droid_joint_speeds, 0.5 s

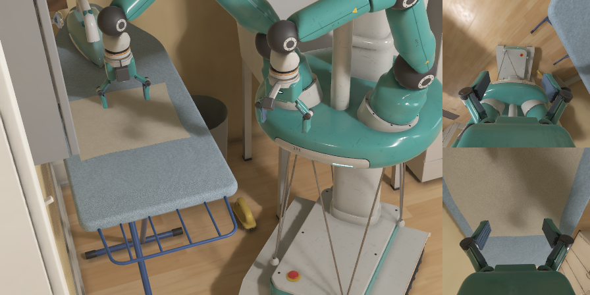R joints 22 18 85 -19 71 -60, 449 -443 953, 0 0 -100, -68 74 1, 96. L joints -36 31 88 -17 74 43, 439 -6 992, 0 0 -100, 0 -100 0, 96. Torso joints 459. Camera 1719 551 1996, -69 -39 -60, -45 89 -6

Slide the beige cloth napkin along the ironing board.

[0.08, 0.09, 0.24, -0.04, -0.34, 0.03, 0.00, 0.00, 0.00, 0.00, 0.00, 0.00, 0.00, 0.00, 0.000]
